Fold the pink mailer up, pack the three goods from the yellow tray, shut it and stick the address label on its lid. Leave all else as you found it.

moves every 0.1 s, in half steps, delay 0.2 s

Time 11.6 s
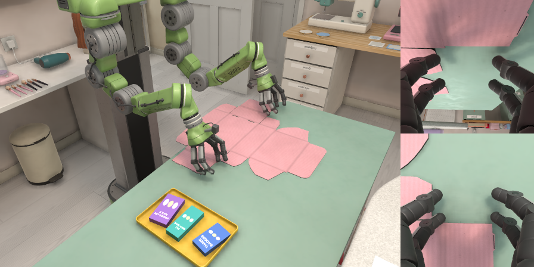C534 R507670455540587470440500420062t518461647i518539646m482541647r482461647e428644521 L576670547540587470560500580066t518539647i518458647m482461647r482539647e497660598

R498498501
hold
R498498505t500497500i500503500m500502500r500497500 L502496499498500501500t500503500i500498500m500497500r500503500
R497496530500502500500t500494500i500506500m500506500r500494500 L510486488486500507500t500508500i500492500m500491500r500508500
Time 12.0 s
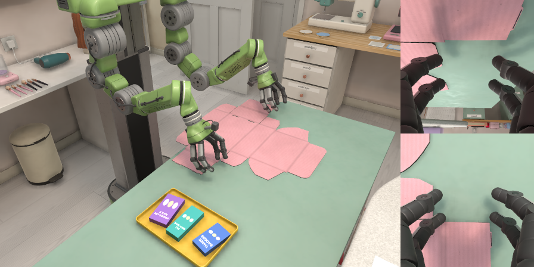C534 R507668454540587470440500420062t518461647i518539646m482539647r482461647e429644521 L576668547540587470560500580063t518539647i518461646m482461647r482539647e498659598

R499492561 L522474478470500517500t500513500i500487500m500486500r500514500
R502490590496500497500e469516542 L533468472455500527500t500516500i500483500m500483500r500517500
R502490608496498496500e460520549 L538466472447500533500t500518500i500482500m500482500r500518500
R500492618496496493500e450518547 L536466473443498537500t500519500i500482500m500482500r500518500
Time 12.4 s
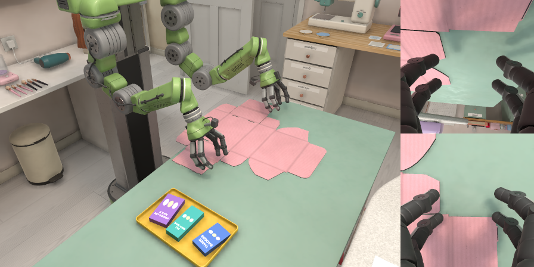C534 R507668458540586470440500420070t518457647i518543647m482543647r482457647e427644524 L578667545537586464560507580072t518544647i518456647m482456647r482544647e502657598

R500492623496494488500e443516544 L534466474442498540500t500516499i500484499m500484499r500516499e529486513
R499496623496492487500 L531468476441498543500t500508499
R497496620493490486500 L530468474443500544500t500504500i500495500
R495498621492486484500e431524514 L530470474443502544500t500501500m500499500e527488509
